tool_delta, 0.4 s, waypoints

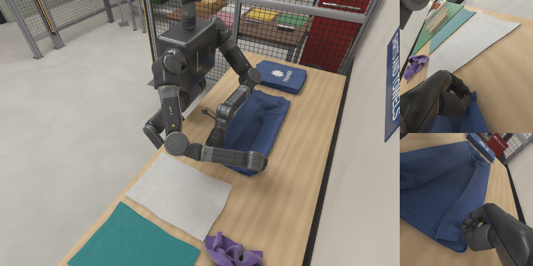R 244 944 671, 1 100 0, 49 -1 87, 0, tips 13 50 119, 23 57 125, 4 58 125, -12 52 121, -28 54 109. L 53 943 777, 0 100 0, 49 0 87, 0, tips 16 -50 119, 21 -59 126, 3 -54 124, -13 -51 122, -28 -53 109. Base. Camera 1761, 0 72 69, 100 0 0

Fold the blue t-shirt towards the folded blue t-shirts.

R501504492501501500500t508525484i497479490m501486494r500499500l500500500 L498507492499500500500t504475484i499525489m501509496r500500500l500501500 B500500500
